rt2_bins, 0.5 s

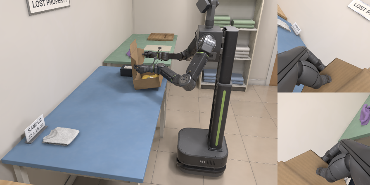R 590 -163 220, 87 49 0, 49 -87 0, 0, tips 12 31 104, 19 42 105, 4 41 105, -9 36 47, -19 36 43. L 589 178 221, 87 -49 -1, -49 -87 0, 0, tips 12 -31 104, 17 -42 105, 5 -42 104, -9 -36 47, -18 -35 42. Base. Camera 227 1909 821, 17 -89 -42, -98 -19 -1

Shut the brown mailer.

0 129 129 128 128 128 124 254 128 127 129 127 125 127 128 128 128 128 128 128 128 128 128 128 128 128 128 127 131 255 128 128 128 128 128 128 128 128 128 128 128 128 128 128 128 128 128 128
